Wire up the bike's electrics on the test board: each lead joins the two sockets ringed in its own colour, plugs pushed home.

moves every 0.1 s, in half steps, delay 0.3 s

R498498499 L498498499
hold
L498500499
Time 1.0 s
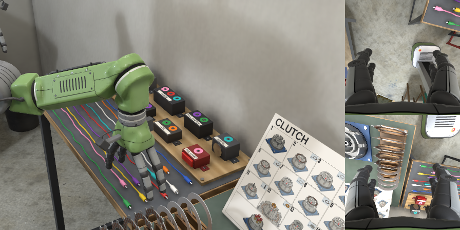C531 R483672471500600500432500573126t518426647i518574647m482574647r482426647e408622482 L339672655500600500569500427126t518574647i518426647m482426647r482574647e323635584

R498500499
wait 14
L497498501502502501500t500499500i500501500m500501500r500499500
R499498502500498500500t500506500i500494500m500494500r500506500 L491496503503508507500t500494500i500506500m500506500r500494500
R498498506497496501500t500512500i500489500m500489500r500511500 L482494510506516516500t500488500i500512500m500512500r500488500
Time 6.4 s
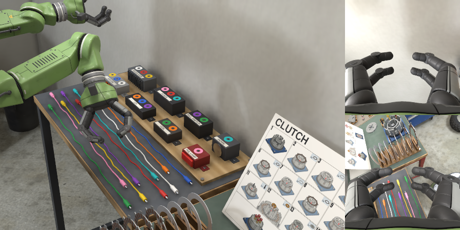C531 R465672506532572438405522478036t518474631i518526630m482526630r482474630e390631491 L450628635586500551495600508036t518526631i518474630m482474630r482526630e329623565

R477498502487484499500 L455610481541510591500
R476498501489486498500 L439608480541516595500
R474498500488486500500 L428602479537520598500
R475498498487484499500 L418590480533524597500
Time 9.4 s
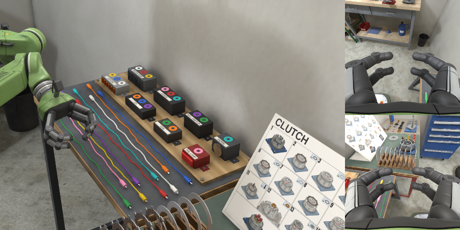C531 R446669502560547436427500432036t518474631i518526630m482526630r482474630e378631472 L360669623439547564573500569036t518526631i518474630m482474630r482526630e327619561

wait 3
B504500498
B514500492
L500500500 B526499484
B536498478
B545498474
B551498471
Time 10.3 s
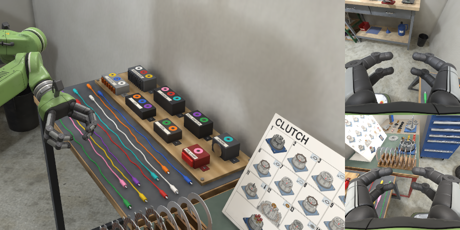C531 R447669501560547435426501433036t518474631i518526630m482526630r482474630e380631473 L362669623440547565573500568036t518526631i518474630m482474630r482526630e329619563

L505502503500500500500 B552498469
B550497470
B545498473
B537498478
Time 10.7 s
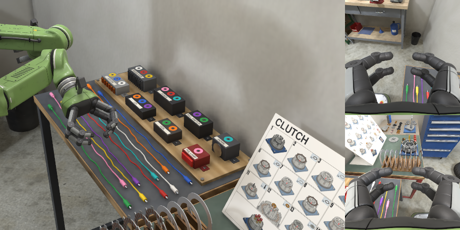C531 R461669506554547431421500438036t518474631i518526630m482526630r482474630e391632482 L386669634445547569578500562036t518526631i518474630m482474630r482526630e348619575

B527499484
B516499491
hold
hold
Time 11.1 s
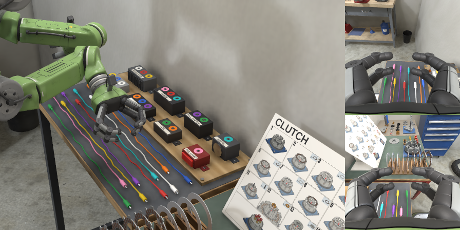C531 R477669508548547426416500445036t518474631i518526630m482526630r482474630e404631490 L412669642451547573583500555036t518526631i518474630m482474630r482526630e368619587

hold
hold
hold
hold
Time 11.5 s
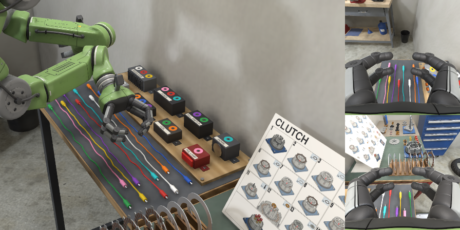C531 R480669508547547426415500447036t518474631i518526630m482526630r482474630e407631491 L417669643452547574584500554036t518526631i518474630m482474630r482526630e372619589

hold
hold
hold
hold
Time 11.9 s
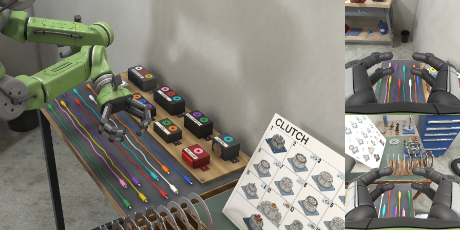C531 R479669508547547426415500447036t518474631i518526630m482526630r482474630e407631491 L417669643452547574584500554036t518526631i518474630m482474630r482526630e373619589

R496502498 L496502498
R498514499e500514500 L500514500e500514500
R500530500e500532500 L500530500e500532500
R502542501e500542500 L500544500e500542500
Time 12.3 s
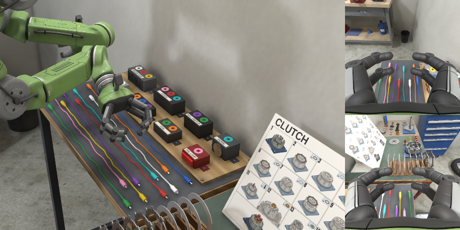C531 R479669508547547426415500447036t518474631i518526630m482526630r482474630e407631491 L417669643452547574584500554036t518526631i518474630m482474630r482526630e373619589

R500548500e502544501 L500548500e502544501
R498548499e500544500 L498548499e500544500
R498540499e500542500 L498540499e498542499
R498522499e500534500 L498524499e498534499
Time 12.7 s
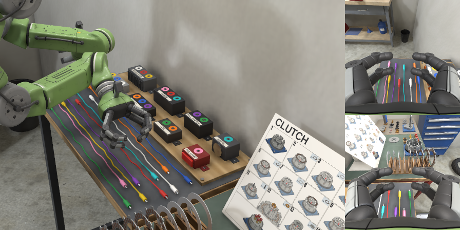C531 R479675508547547426415500447036t518474631i518526630m482526630r482474630e407637491 L417675643452547574584500554036t518526631i518474630m482474630r482526630e373625589

hold
R498500499
hold
hold
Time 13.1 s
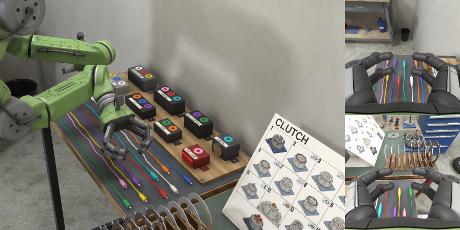C531 R479684508547547426415500447036t518474631i518526630m482526630r482474630e407646491 L417684643452547574584500554036t518526631i518474630m482474630r482526630e373634589

hold
E504501
E520504
E537508
E543510
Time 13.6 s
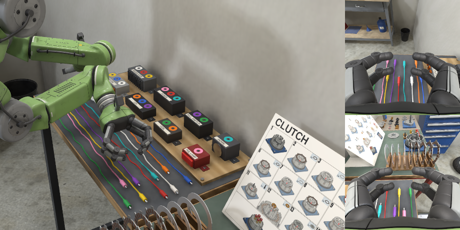C531 R479684508547547426415500447036t518474631i518526630m482526630r482474630e407646491 L417684643452547574584500554036t518526631i518474630m482474630r482526630e373634589

E532507
hold
hold
hold
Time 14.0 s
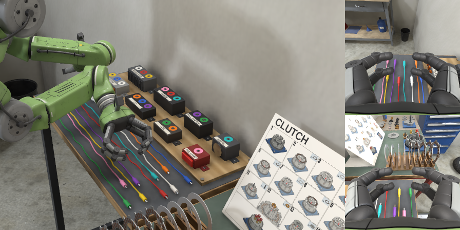C531 R479684508547547426415500447036t518474631i518526630m482526630r482474630e407646491 L417684643452547574584500554036t518526631i518474630m482474630r482526630e373634589

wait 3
Lm500508504r500492504
hold
hold
Lm500508503r500492503
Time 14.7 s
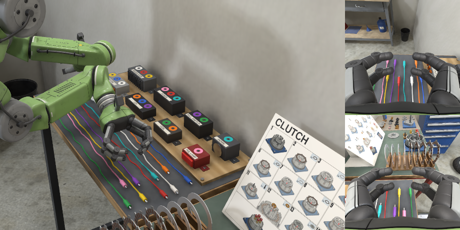C531 R479684508547547426415500447036t518474631i518526630m482526630r482474630e407646491 L417684643452547574584500554036t518526631i518474630m482474630r482526630e373634589

Lm500508503r500492503
Lm500508503r500492503
Lm500508502r500492502
Lm500505503r500495503
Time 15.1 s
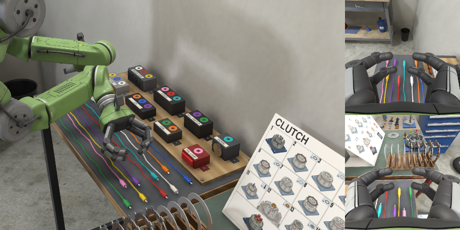C531 R479684508547547426415500447036t518474631i518526630m482526630r482474630e407646491 L417684643452547574584500554036t518526631i518474630m482482635r482518635e373634589

Lm500502503r500498503
Lm500498504r500501504
Lm500496504r500504504
Lm500496504r500504504
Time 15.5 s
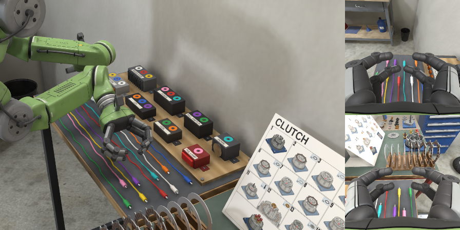C531 R479684508547547426415500447036t518474631i518526630m482526630r482474630e407646491 L417684643452547574584500554036t518526631i518474630m482491638r482509638e373634589

Rm500492503r500508503 Lm500496504r500505504
Lm500496503r500504503
Rm500492503r500508503
Rm500492503r500508503 Lm500499501
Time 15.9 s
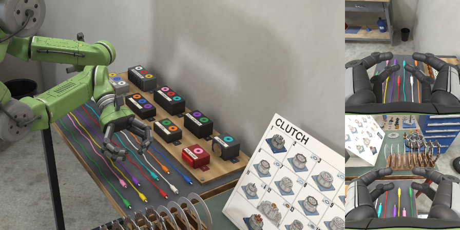C531 R479684508547547426415500447036t518474631i518526630m482526630r482474630e407646491 L417684643452547574584500554036t518526631i518474630m482487644r482513644e373634589

Rm500492503r500508503
Rm500492502r500508502
Rm500492502r500508502
Rm500495503r500505503
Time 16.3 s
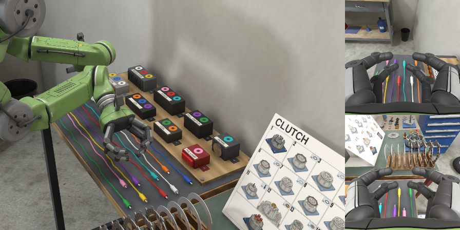C531 R479684508547547426415500447036t518474631i518526630m482516635r482484635e407646491 L417684643452547574584500554036t518526631i518474630m482484647r482516646e373634589

Rm500498503r500502503
Rm500501504r500499504
Rm500503504r500497504
Rm500504504r500496504
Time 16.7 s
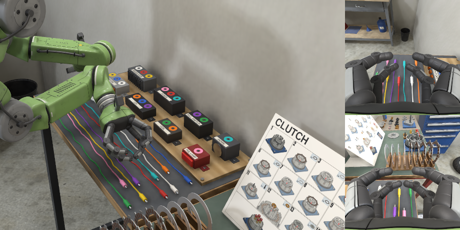C531 R479684508547547426415500447036t518474631i518526630m482509638r482491638e407646491 L417684643452547574584500554036t518526631i518474630m482484647r482516646e373634589

Rm500505504r500495504
Rm500505504r500495504
hold
hold
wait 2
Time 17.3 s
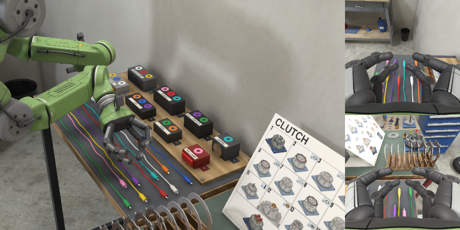C531 R479684508547547426415500447036t518474631i518526630m482515645r482485645e407646491 L417684643452547574584500554036t518526631i518474630m482484647r482516646e373634589

hold
hold
hold
hold
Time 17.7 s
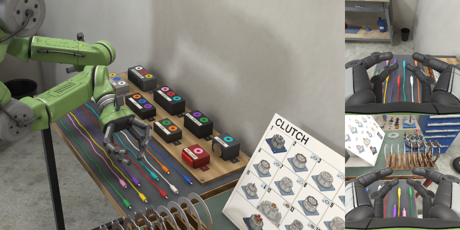C531 R479684508547547426415500447036t518474631i518526630m482517647r482483647e407646491 L417684643452547574584500554036t518526631i518474630m482484647r482516646e373634589

hold
R496510500 L488510492
R492526497e500500500 L475526484e476520497
R488546492 L455548474
R481564488 L436568462
R479574489 L426576456
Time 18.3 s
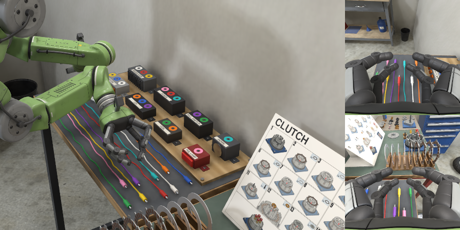C531 R479685508547547426415500447036t518474631i518526630m482517647r482483647e407647491 L416685643452547574584500554036t518526631i518474630m482484647r482516646e372634589

R479578489500498500500 L428574457
R483570489 L441564462
R486556491 L456552472
R490538494 L473538483
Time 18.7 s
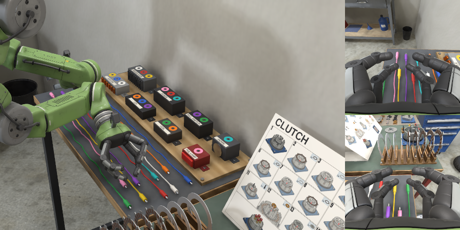C531 R476698506547547425415500447036t518474631i518526630m482517647r482483647e407648490 L404699635453547575584500554036t518526631i518474630m482484647r482516646e363638588

R495520497 L484524492
R498508499 L493510496
Le486530500
hold
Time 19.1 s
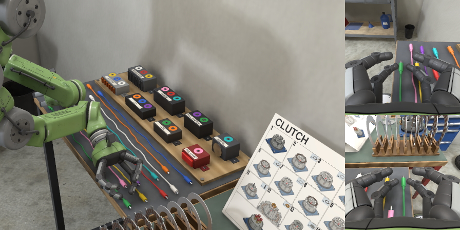C531 R473711504548547425416500446036t518474631i518526630m482517647r482483647e407651490 L394710629453547575584500554036t518526631i518474630m482484647r482516646e359640588

Le490524501
hold
R498500499
Le490522501
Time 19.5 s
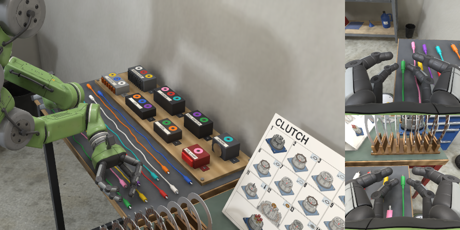C531 R473712504548547426416500446036t518474631i518526630m482517647r482483647e407651490 L393712628452547574584500554036t518526631i518474630m482484647r482516646e358641588

Re500498500 Le489520502
L500500500
hold
R499500502 L500502500
R494510506498502499500 L504510493502498501500
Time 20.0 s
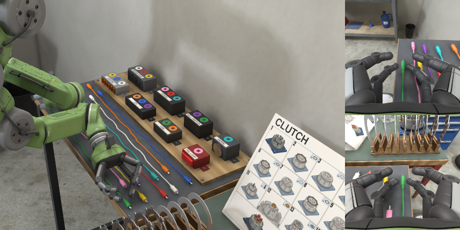C531 R473712504548547426416500446036t518474631i518526630m482517647r482483647e407651490 L393712628452547574584500554036t518526631i518474630m482484647r482516646e357643588

R489518510498504499500 L507518485502496501500
R486520510498504499500 L506520483502496501500
R486518508497504498500 L502518485503496502500
R492512502495506497500 L498512492505494503500
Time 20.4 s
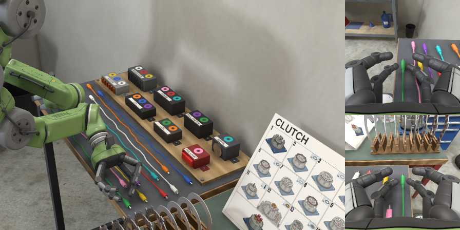C531 R472713505547546425416500446036t518474631i518526630m482517647r482483647e408652491 L393713628452547574584500555036t518526631i518474630m482484647r482516646e358644588

R498506499495508497500 L498506499505492503500
R502504494494508498500 L495504504504492505500
R506504487 L491506511r500501501
R510508485r500500501 L488508516r500502502
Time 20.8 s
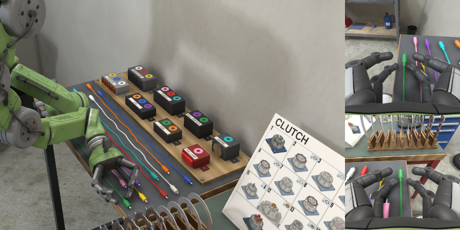C531 R470716506546543422414500449036t518474631i518526630m482517647r482483646e411653494 L394716625448543574582500557036t518526631i518474630m482484647r482516646e364646588

R511512486r500498502 L489512517500498500500r500504504
R508512488r500495504 L490512512
Rm500498499r500493504 Lr500508504
Rm500496499r500491504 Lm500502499r500512504
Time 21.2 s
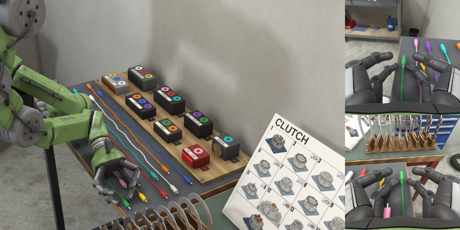C531 R471716505544541420412500452036t518474631i518526630m482517647r482486645e411654496 L394716627445541573580500560036t518526631i518474630m482484647r482514645e365646587

Rm500495499r500487504 Lm500502499r500515504
Rm500494499r500485504 Lm500503499r500517504
Rm500494499r500484504 Lr500517504
hold
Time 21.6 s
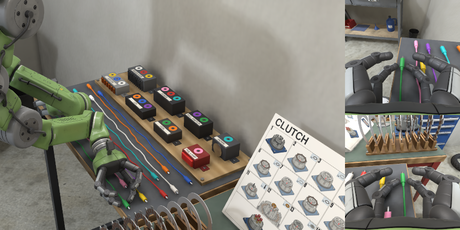C531 R472716504544540420412501452036t518474631i518526630m482517647r482487646e411654496 L393716628445540573580499560036t518526631i518474630m482483647r482514646e365647587

hold
hold
hold
R506506499499498502500 L498508506496502502500
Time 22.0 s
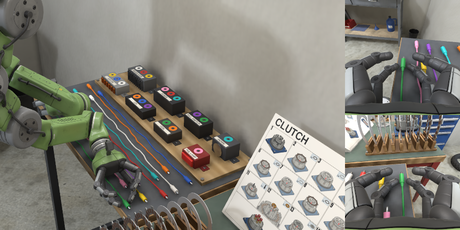C531 R472716503544540420412501452036t518474631i518526630m482515647r482484646e411654496 L392716628445540573580498560036t518526631i518474630m482485646r482517647e365647587

R506502499499494502500 L498502506496506502500
R507500500499494502500 L498500506499506502500
R506500502502496501500m500502499r500503499 L498500506499506502500m500498501r500495499
Rm500504500r500511497 Lr500485495
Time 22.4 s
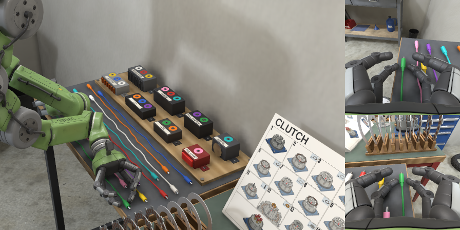C531 R472716503545540420413501452036t518474631i518526630m482515647r482484646e411654496 L392716628446540574580499560036t518526631i518474630m482485646r482517647e364647588

R500502500500498500500r500513496 Lr500485495
Rr500510497 Lm500499500
Rm500501501r500506498 L498500499
hold
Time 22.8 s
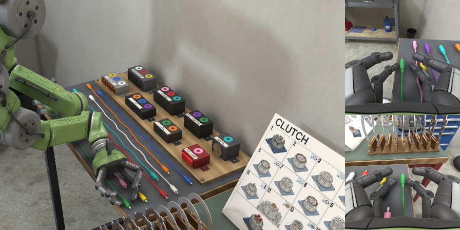C531 R473716504547541422414500449036t518474631i518526630m482515646r482481647e410654494 L392716629448541576583500556036t518526631i518474630m482485647r482519648e362647588

Rm500501502
Rm500501502
R501502498
hold
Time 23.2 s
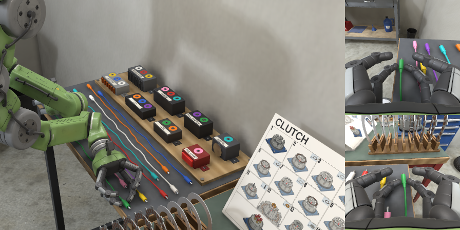C531 R473716504548540422414500448036t518474631i518526630m482516646r482490645e410654494 L392716629448541575583500556036t518526631i518474630m482484647r482510644e362647588

Rm500501499 Lr500499500
Rm500500498
Rm500500497
Rm500500497 Lm500516495r500485493
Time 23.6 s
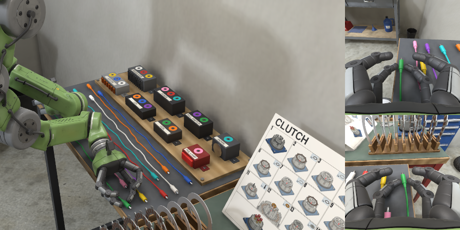C531 R473716504547540422414500448036t518474631i518526630m482517648r482491644e410654494 L392716629448541575583500556036t518526631i518474630m482484647r482510644e362646588

Rm500499498 Lm500518493r500487494
Rm500498500 Lm500518492r500484492
Rm500497502 Lm500518492r500483491
Rm500494502
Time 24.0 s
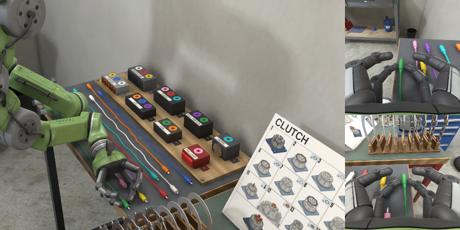C531 R473716503548540422415500448036t518474631i518526630m482517645r482491644e410654494 L392716629448541575583500556036t518526631i518474630m482485646r482509644e362647588

Rm500493501
Rm500494502
Rm500496501
Rm500498500
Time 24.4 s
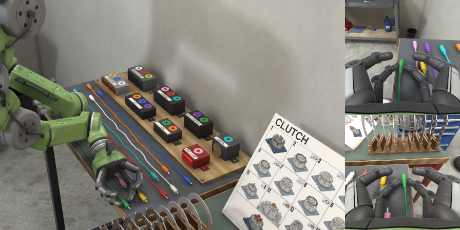C531 R473716504547540422414500448036t518474631i518526630m482516646r482491644e410654494 L392716629448541575583500556036t518526631i518474630m482486646r482507643e362646588

Rm500500497
Rm500506498
Rm500508498
Rm500509498
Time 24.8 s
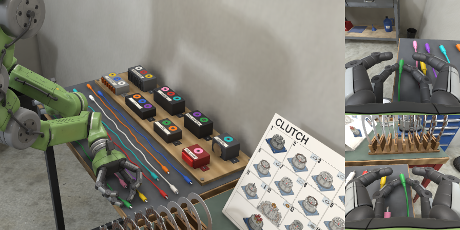C531 R473716504547540422414500448036t518474631i518526630m482514649r482489645e410654494 L392716629448541575583500556036t518526631i518474630m482486646r482507643e362646588

hold
Rm500507501r500504499
Rm500492502r500503502
Rm500486497r500512494
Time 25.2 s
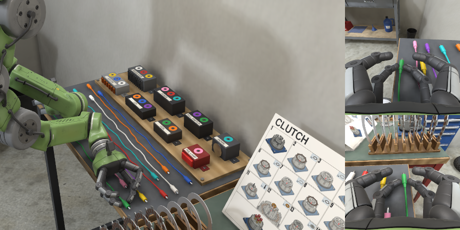C531 R473716503548540422414500448036t518474631i518526630m482519645r482491644e410654494 L392716629448541575583500556036t518526631i518474630m482486646r482507643e362647588

Rm500484496r500517490
Rm500482493r500516490
Rm500482493
Rr500513493
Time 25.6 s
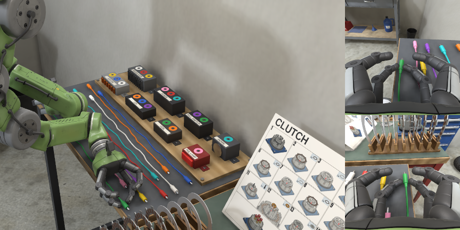C531 R473716503547540422414500448036t518474631i518526630m482519646r482494645e410654494 L392716629448541575583500556036t518526631i518474630m482486646r482507643e362646588

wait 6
R501498503
hold
hold
R501490503502500501500 L501490498498500499500
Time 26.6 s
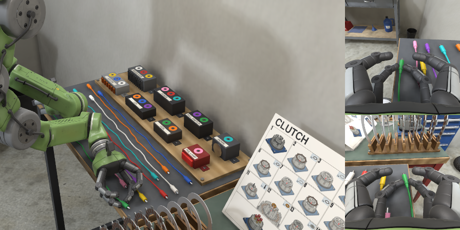C531 R473716503547540422414500448036t518474631i518526630m482519646r482497642e410654494 L392716629448541575583500556036t518526631i518474630m482486646r482507643e362647588

R501476506505500503500 L504478498496500495500
R502462511512500508500 L513462499489500491500
R505452518517500511500 L519452500483500489500
R509454520519500512500 L522454500481500488500e478482500
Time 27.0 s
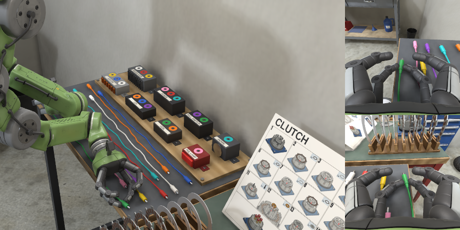C531 R473715504547541422414500448036t518474631i518526630m482519646r482497642e410654494 L392715628448541575583500556036t518526631i518474630m482486646r482507643e361646588

R510464518517500511500 L521464501485500490500
R507480511 L512480500492500495500
Re498508496 Le496506500
hold
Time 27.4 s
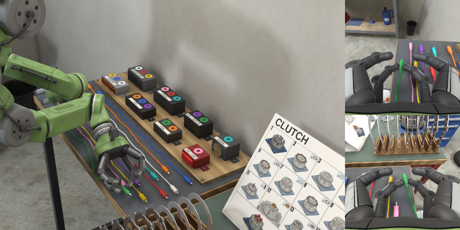C531 R474707507544553428415500448036t518474631i518526630m482519646r482497642e407649491 L396706628452553570583500556036t518526631i518474630m482486646r482507643e356641588

R500500500501500498500
R498500499 L500500500
hold
hold
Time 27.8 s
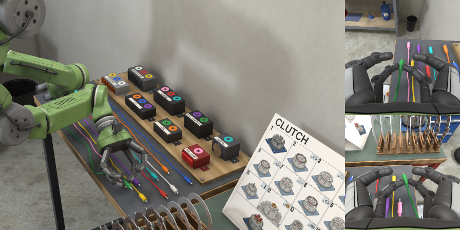C531 R475704509543557430415500448036t518474631i518526630m482519646r482497642e407649491 L398704628454557568583500556036t518526631i518474630m482486646r482507643e355641588

hold
R504494509503504502500 L509496496498498496500
R512484522510506504500 L525490490495494492500
R523472538520512506500 L547484482489488484500
